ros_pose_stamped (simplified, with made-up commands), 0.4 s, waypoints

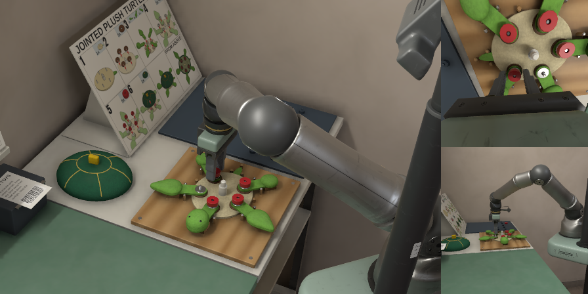R 483 236 36, 0 0 -100, -66 75 0, 35. Base. Camera -707 787 1104, 72 -34 -61, -38 -92 6
pose: {position: {x: 0.4827, y: 0.2364, z: 0.0359}, orientation: {x: -0.350, y: 0.937, z: 0.001, w: 0.000}}
gripper: {position: 0.0349}
base: {forward: 0.0000, left: 0.0000, turn_left: 0.000}

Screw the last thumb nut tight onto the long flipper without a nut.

pose: {position: {x: 0.4933, y: 0.2106, z: 0.0661}, orientation: {x: -0.445, y: 0.896, z: 0.000, w: -0.001}}
gripper: {position: 0.0399}
